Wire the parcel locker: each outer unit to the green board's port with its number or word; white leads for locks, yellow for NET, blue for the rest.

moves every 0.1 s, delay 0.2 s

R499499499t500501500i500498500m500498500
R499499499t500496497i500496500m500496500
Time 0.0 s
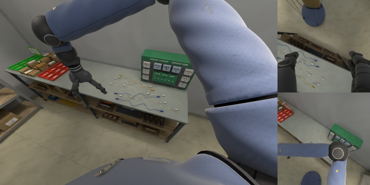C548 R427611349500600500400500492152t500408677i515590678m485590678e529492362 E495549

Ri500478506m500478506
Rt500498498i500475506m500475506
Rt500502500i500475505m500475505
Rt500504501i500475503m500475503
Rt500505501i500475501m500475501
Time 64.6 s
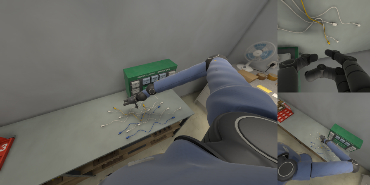C547 R470689390439574529427463442000t500472670i515512678m485475619e622572377 E476547

R455522499501493499500
R460527506501495499500
R466530511500497500500
R475531514500498500500
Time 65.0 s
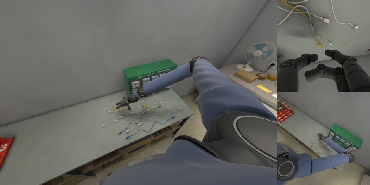C547 R451698388437574522434465433000t500472670i515512678m485475619e603578384 E476547

R483527515e477516502
R490519512e484511501
R495512509e491507500
R498505504e496504500
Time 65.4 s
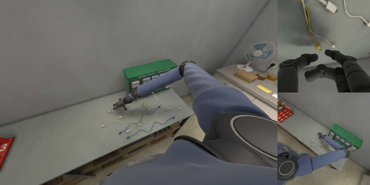C547 R441711394437575521436465432000t500472670i515512678m485475619e590587386 E476547

hold
R500499499
hold
hold
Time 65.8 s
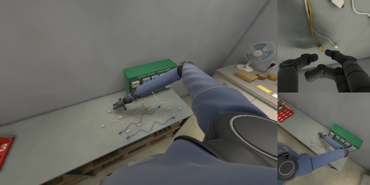C547 R440713396437574521436465432000t500472670i515512678m485475619e587588387 E476547

R497503499
R495507499500499500500
R493512498
R493514499
R495514499
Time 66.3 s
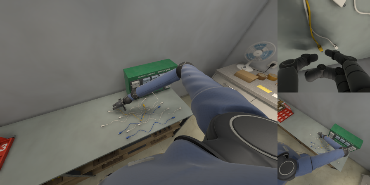C547 R439715397436574520436464431000t500472670i515512678m485475619e586589387 E476547

R498512498
R500509498e497505499
R500504499e497502500
Re499500500
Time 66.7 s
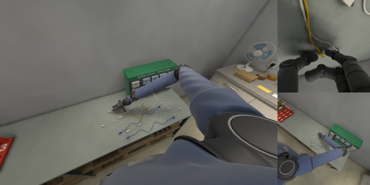C547 R438722396436575520436464431000t500472670i515512678m485475619e583594386 E476547

R500500499i500501500
hold
R499500499501499500500
hold
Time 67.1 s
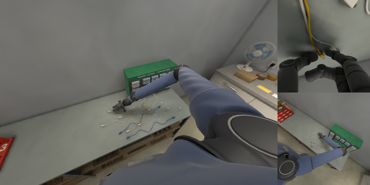C547 R438723397436574520437464431000t500472670i515513678m485475619e582594386 E476547

R500499499500500500500t500503497
Rt500501499i500500501
hold
R499499498t500506501i500495499
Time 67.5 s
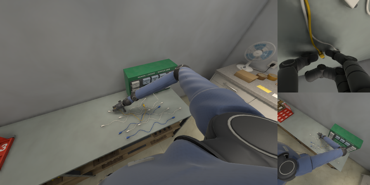C547 R438723397436574520437464431000t500473669i515513678m485475619e582594386 E476547

Ri500482491
hold
hold
Rt500505497
Rt500506496
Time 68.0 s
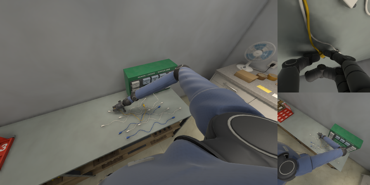C547 R437722396436574520437464431000t500477670i515505674m485475619e582594386 E476547

Rt500506496
Rt500506496
Rt500507495
Rt500508495
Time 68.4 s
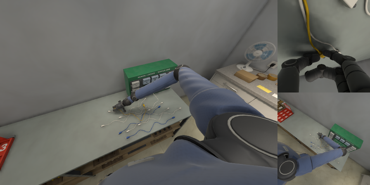C547 R437723396436574520437464431000t500478668i515505674m485475619e582594386 E476547

hold
hold
Rt500488504i500512505
Rt500484503i500517507
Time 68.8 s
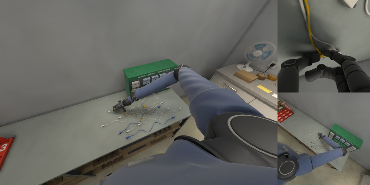C547 R438723396436574520437464431000t500479667i515505674m485475619e582594386 E476547

Rt500482502i500521507
Rt500495500i500519506
Rt500504498i500499500
Rt500512496i500490497
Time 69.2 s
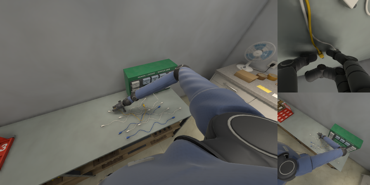C547 R437722396436574520437464431007t500467669i515519680m485475619e582594386 E476547

Rt500516495i500486496
Rt500507499
Rt500498503i500489496
Rt500493505i500487495
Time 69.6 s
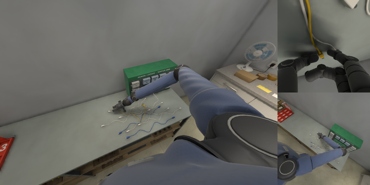C547 R438723396436574520437464431000t500476665i515518680m485475619e582594386 E476547

Ri500486494
Rt500496503
Ri500497499
R500495500t500499501i500505503
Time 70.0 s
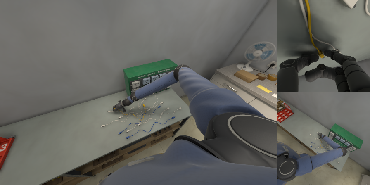C547 R438722396436574520437464431000t500474669i515507676m485475619e582594386 E476547

R500490499i500513505
R502482498i500511505
R505478496i500505502e509487502
R506481496i500499500e510487502
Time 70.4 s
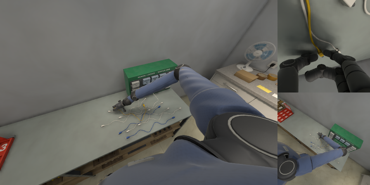C547 R438720396436574520437464431000t500472671i515512678m485475619e584592386 E476547

R506487495i500498499
R504493497i500498499
Rt500500499
hold
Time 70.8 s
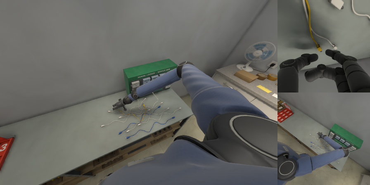C547 R440714395436574520437464431000t500472671i515514679m485475619e587589387 E476547

hold
R498503500
R496507501
R495512501500501500500
